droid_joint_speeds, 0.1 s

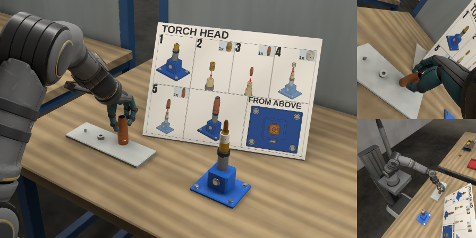R joints 2 31 28 99 -61 29 67, 558 166 66, 0 0 -100, 100 1 0, 27, tips 13 20 105, 20 60 105, 5 59 105. Torso joints 531. Base. Camera -166 -500 660, 71 49 -51, 57 -82 2

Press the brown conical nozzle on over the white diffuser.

[0.00, 0.00, 0.00, 0.00, 0.00, 0.00, 0.00, 0.76, 0.000, 0.012, 0.000, 0.000, -0.013, 0.000, 0.005, -0.017, 0.000, 0.000, 0.000, 0.000, 0.00]
